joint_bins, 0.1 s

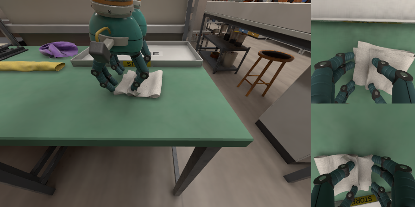R joints 116 21 -111 91 102 -46 -1, 431 82 26, 13 12 -98, 2 99 13, 36, tips 0 -27 145, 12 26 146, -12 26 146. L joints 97 33 -92 73 -83 80 -33, 514 80 27, -4 12 -99, -3 -99 -12, 36, tips 0 27 145, 12 -26 147, -12 -26 147. Torso joints 483. Base. Head 0 43. Camera 191 0 183, 73 0 -68, 0 -100 0

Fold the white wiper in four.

129 126 130 125 131 124 127 73 128 128 128 128 128 128 128 128 128 128 132 129 131 129 127 127 75 128 128 128 128 128 128 128 128 128 128 128 128 128 128 128
